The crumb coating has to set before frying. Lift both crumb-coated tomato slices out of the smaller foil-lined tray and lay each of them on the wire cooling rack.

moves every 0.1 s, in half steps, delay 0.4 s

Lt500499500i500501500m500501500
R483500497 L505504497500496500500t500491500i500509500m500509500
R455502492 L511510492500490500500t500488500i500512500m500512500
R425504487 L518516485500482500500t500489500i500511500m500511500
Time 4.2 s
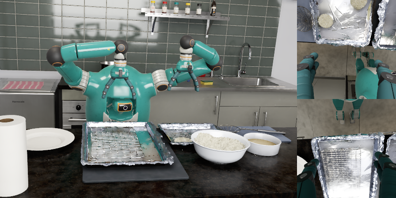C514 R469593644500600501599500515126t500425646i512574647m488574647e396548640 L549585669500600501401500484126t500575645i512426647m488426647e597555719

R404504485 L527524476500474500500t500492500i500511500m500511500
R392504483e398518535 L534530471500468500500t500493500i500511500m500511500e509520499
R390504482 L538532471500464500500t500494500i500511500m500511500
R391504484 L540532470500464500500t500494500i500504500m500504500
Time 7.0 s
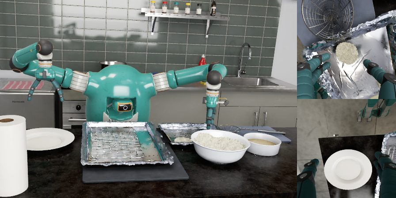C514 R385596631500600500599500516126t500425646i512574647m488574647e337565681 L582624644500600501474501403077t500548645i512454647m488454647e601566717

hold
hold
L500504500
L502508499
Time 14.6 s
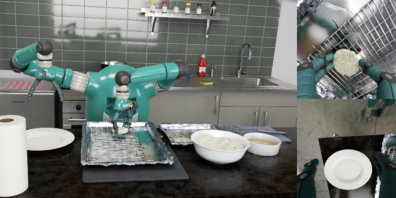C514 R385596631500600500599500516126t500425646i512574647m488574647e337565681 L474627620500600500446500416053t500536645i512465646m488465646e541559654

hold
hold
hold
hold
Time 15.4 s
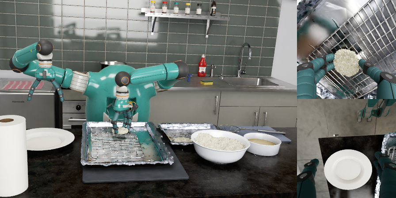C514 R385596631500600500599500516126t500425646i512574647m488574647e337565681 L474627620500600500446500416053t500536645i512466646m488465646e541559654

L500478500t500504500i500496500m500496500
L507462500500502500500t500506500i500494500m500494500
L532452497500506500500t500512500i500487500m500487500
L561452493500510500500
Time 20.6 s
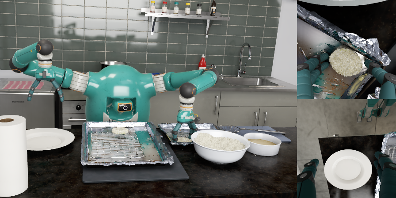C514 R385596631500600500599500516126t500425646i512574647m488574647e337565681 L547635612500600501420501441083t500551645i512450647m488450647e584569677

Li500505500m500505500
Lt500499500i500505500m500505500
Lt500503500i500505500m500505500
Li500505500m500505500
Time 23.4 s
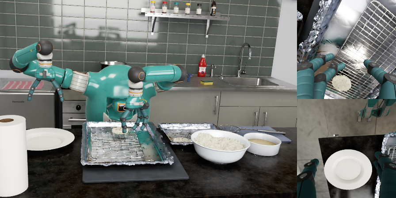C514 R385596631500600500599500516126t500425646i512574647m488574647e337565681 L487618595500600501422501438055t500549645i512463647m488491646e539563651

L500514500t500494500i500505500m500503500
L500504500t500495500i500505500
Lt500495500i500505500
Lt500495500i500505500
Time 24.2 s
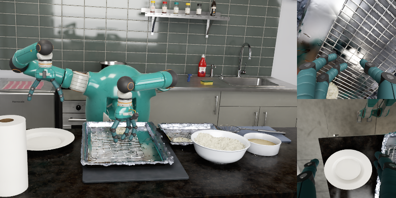C514 R385596631500600500599500516126t500425646i512574647m488574647e337565681 L479628592500600501423500437039t500539645i512470647m488496646e528570648

Lt500495500i500505500
Lt500495500i500505500
Lt500495500i500505500
Lt500495500i500505500
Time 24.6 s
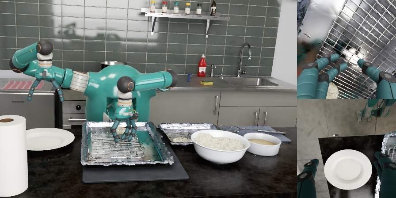C514 R385596631500600500599500516126t500425646i512574647m488574647e337565681 L479628592500600501423500437030t500534645i512476647m488496646e528570648

Lt500495500i500505500
Lt500495500i500505500
Lt500495500i500505500
Lt500495500i500505500
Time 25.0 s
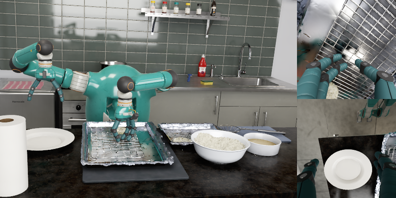C514 R385596631500600500599500516126t500425646i512574647m488574647e337565681 L479628592500600501423500437021t500528645i512482647m488496646e528570648

Lt500495500i500505500
Lt500495500i500505500
Lt500495500i500505500
Lt500495500i500505500
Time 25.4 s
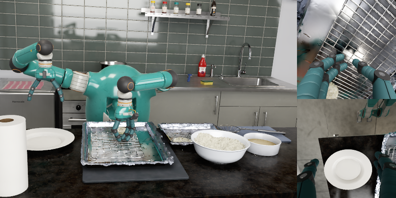C514 R385596631500600500599500516126t500425646i512574647m488574647e337565681 L479628592500600501423500437013t500522645i512488647m488496646e528570648

Lt500499500i500493500m500490500
L500492500t500509500i500483500m500482500
L500480500t500518500i500476500m500478500
L504466502t500524500i500475500m500474500
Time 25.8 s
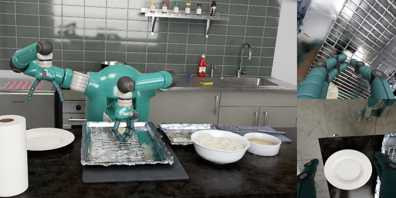C514 R385596631500600500599500516126t500425646i512574647m488574647e337565681 L479628592500600501423500437004t500516645i512493647m488496646e528570648

L512460504500502500500t500526500i500472500m500472500
L531462510m500479500
L549468514500502500500
L561478518e559476515
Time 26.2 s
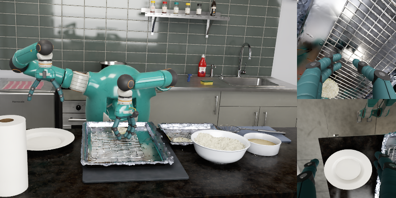C514 R385596631500600500599500516126t500425646i512574647m488574647e337565681 L479625592500600501423500437032t500526646i512476647m488478647e528569648

L567488519500502500500
L567494519
L566496517500502500500
L567498519
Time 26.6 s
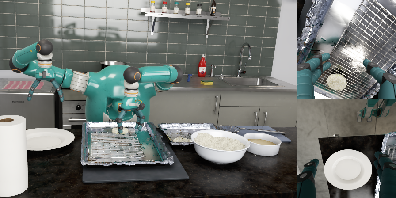C514 R385596631500600500599500516126t500425646i512574647m488574647e337565681 L487617595500600500422500438077t500548646i512453647m488454647e534564650

L567500519
L567502519502502499500
L567500519
L567500519500502500500
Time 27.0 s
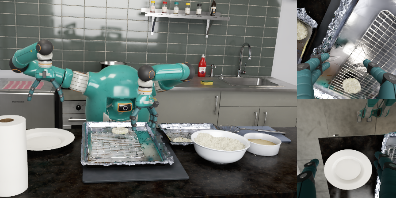C514 R385596631500600500599500516126t500425646i512574647m488574647e337565681 L501616599500600500421500439078t500548646i512452647m488453647e549561655

L567500519
L567502519500502500500
L564502518e543498533
L564504518e540494536
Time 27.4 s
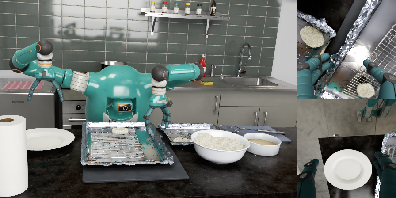C514 R385596631500600500599500516126t500425646i512574647m488574647e337565681 L516616603500600500420500440078t500548646i512452647m488453647e562561661

L565506520500502500500e541504534
L564514518e541512534
L560524516502502499500e535510532
L545532512
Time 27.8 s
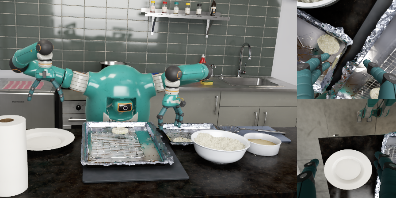C514 R385596631500600500599500516126t500425646i512574647m488574647e337565681 L531616607500600500419500441078t500548646i512452647m488453647e573562668

L525538507
L511534502
L503528500500502500500
L500516500
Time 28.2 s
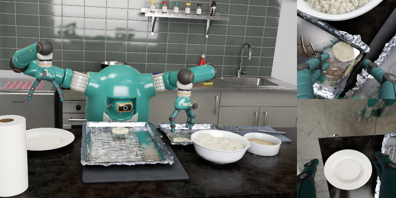C514 R385596631500600500599500516126t500425646i512574647m488574647e337565681 L544620611500600501419500442078t500548646i512452647m488453647e581563675

hold
hold
hold
L500504500
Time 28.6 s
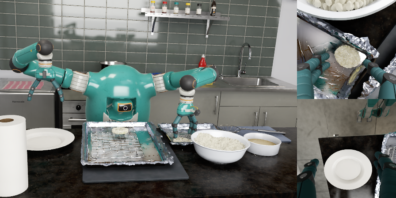C514 R385596631500600500599500516126t500425646i512574647m488574647e337565681 L546627612500600501418500443078t500548646i512452647m488453647e584566677

L498508501
L498510501
L499510498
L499510498
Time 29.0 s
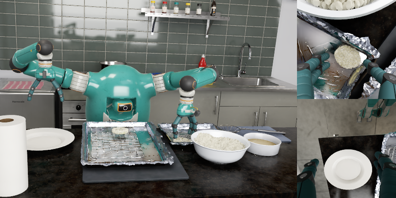C514 R385596631500600500599500516126t500425646i512574647m488574647e337565681 L546627612500600501418500443078t500548646i512452647m488453647e584566677

L498510501
L498510501
L500510500
L500512500
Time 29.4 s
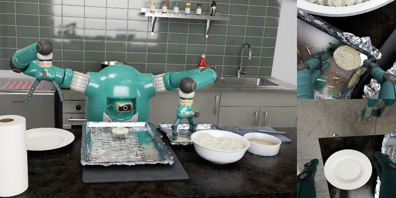C514 R385596631500600500599500516126t500425646i512574647m488574647e337565681 L546629612500600501418500443078t500548646i512452647m488453647e584567677

L500512500
L500510500
L500508500
L500506500
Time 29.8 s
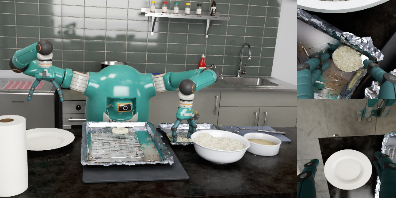C514 R385596631500600500599500516126t500425646i512574647m488574647e337565681 L546631612500600501418500443078t500548646i512452647m488453647e584568676

hold
hold
hold
Lt500494500i500504500m500505500
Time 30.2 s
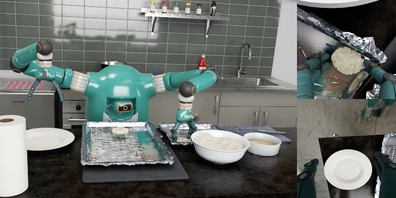C514 R385596631500600500599500516126t500425646i512574647m488574647e337565681 L546634612500600501418500443078t500548646i512452647m488453647e584569676

hold
Li500504500m500505500
Lt500496500i500504500m500505500
Lt500496500i500504500m500505500
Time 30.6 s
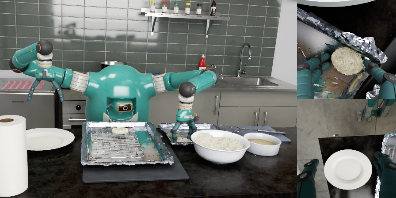C514 R385596631500600500599500516126t500425646i512574647m488574647e337565681 L546634612500600501418500443078t500548646i512452647m488453647e584569676

Lt500496500i500505500m500505500
Lt500501500i500500499m500505500
Lt500499500i500501500m500501500
Lt500495500i500502500m500502500
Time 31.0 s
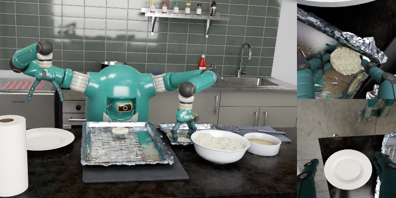C514 R385596631500600500599500516126t500425646i512574647m488574647e337565681 L546634612500600501418500443067t500542646i512457647m488459647e584569676

hold
Li500503500
Lt500496499m500503499
hold
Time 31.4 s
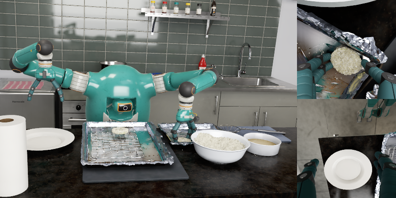C514 R385596631500600500599500516126t500425646i512574647m488574647e337565681 L546634612500600501418500443065t500542646i512458647m488462647e584569676

hold
L500488500
L500474500
L497454500t500496500i500504500m500503500
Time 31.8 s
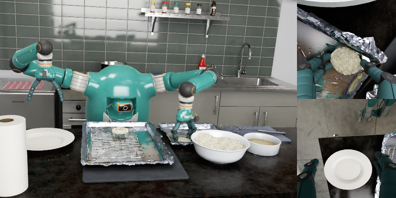C514 R385596631500600500599500516126t500425646i512574647m488574647e337565681 L546634612500600501418500443063t500540646i512458647m488462647e584569676

L489440498
L460438489500498500500
L432446480
L411464475500498500500e443474457
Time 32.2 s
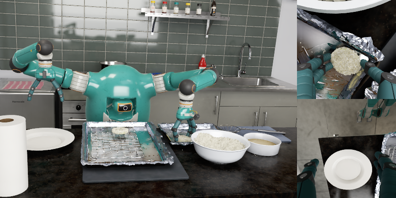C514 R385596631500600500599500516126t500425646i512574647m488574647e337565681 L546630612500600501418500443063t500540645i512458647m488462646e584568677

L403482473500496500500
L399494471
L399500471500498500500
L399498471500498500500
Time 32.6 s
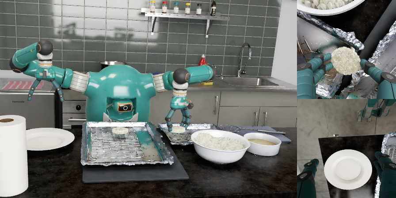C514 R385596631500600500599500516126t500425646i512574647m488574647e337565681 L535618609500600501419500442062t500540646i512459647m488463646e578564672

L399498471500496500500
L399502471
L402504471498498501500
L404512472498498501500
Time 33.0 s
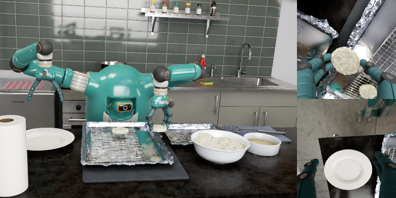C514 R385596631500600500599500516126t500425646i512574647m488574647e337565681 L513616602500600501420501440061t500539646i512459647m488463646e563561661

L408520474498498501500
L433536481500498500500
L459546487500498500500
L483542493
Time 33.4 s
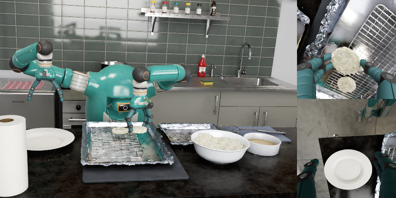C514 R385596631500600500599500516126t500425646i512574647m488574647e337565681 L492617596500600501421501438061t500539646i512459647m488463646e543563653

L496528498
L501514502
hold
L500502500
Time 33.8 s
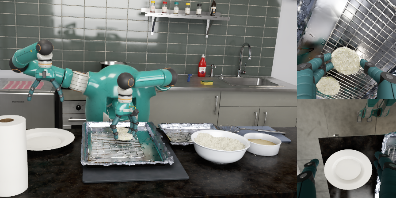C514 R385596631500600500599500516126t500425646i512574647m488574647e337565681 L478625592500600501422501437061t500539646i512459647m488463646e528568649

hold
L500502500
Lt500499500i500501500m500501500
L500500500t500501500i500499500m500499500
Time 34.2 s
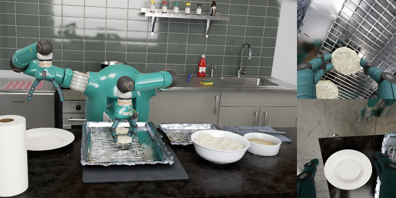C514 R385596631500600500599500516126t500425646i512574647m488574647e337565681 L478628592500600501422500437061t500539646i512459647m488463646e528569648

L500498500t500503500i500498500m500498500
L500494500t500504500i500496500m500496500
L500482500t500505500i500495500m500495500
L500466500t500512500i500488500m500487500
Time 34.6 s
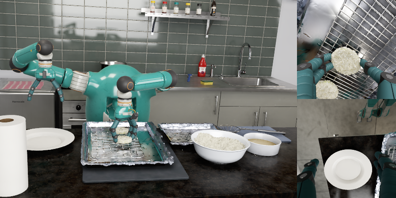C514 R385596631500600500599500516126t500425646i512574647m488574647e337565681 L478628592500600501422500437061t500539646i512459647m488463646e528570648

L502444506t500516500i500484500m500482500
L503430515i500489500
L509424530e517450517
L512426545
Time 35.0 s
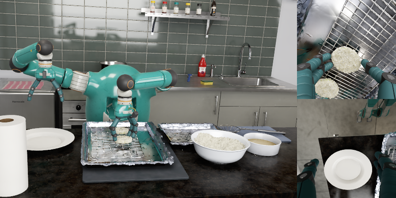C514 R385596631500600500599500516126t500425646i512574647m488574647e337565681 L478625592500600501422500437070t500544646i512455647m488459646e528569648

L515436556
L516448557500500500500
L515462546
L510474532
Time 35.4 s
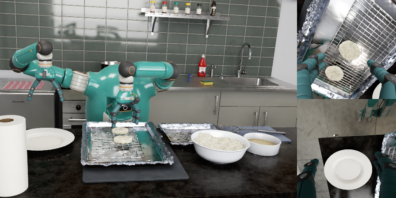C514 R385596631500600500599500516126t500425646i512574647m488574647e337565681 L480610597500600501422500437098t500558646i512442647m488443646e529561651

L504486517
hold
hold
hold
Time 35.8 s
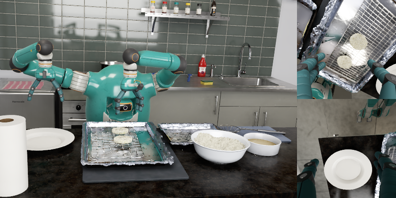C514 R385596631500600500599500516126t500425646i512574647m488574647e337565681 L483599608500600500422500437099t500559646i512442647m488442646e538553656

hold
hold
hold
hold
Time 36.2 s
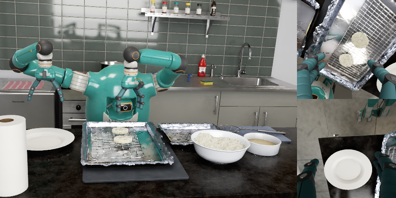C514 R385596631500600500599500516126t500425646i512574647m488574647e337565681 L483598609500600501422500437099t500559646i512442647m488442646e540551657

hold
hold
hold
hold
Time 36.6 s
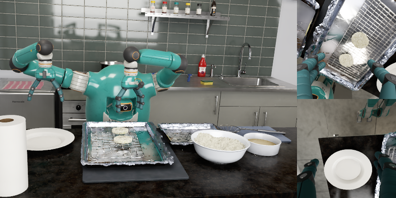C514 R385596631500600500599500516126t500425646i512574647m488574647e337565681 L483598609500600501422500437099t500559646i512442647m488442646e540552657

hold
hold
hold
hold
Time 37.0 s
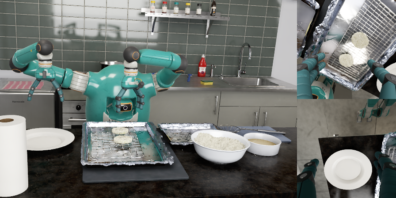C514 R385596631500600500599500516126t500425646i512574647m488574647e337565681 L483598609500600501422500437099t500559646i512442647m488442646e540552657

hold
hold
hold
hold
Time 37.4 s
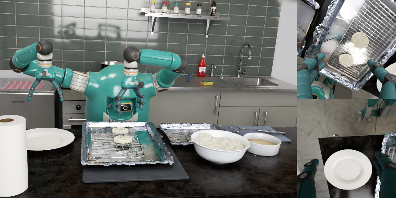C514 R385596631500600500599500516126t500425646i512574647m488574647e337565681 L483598609500600501422500437099t500559646i512442647m488442646e540552657

done
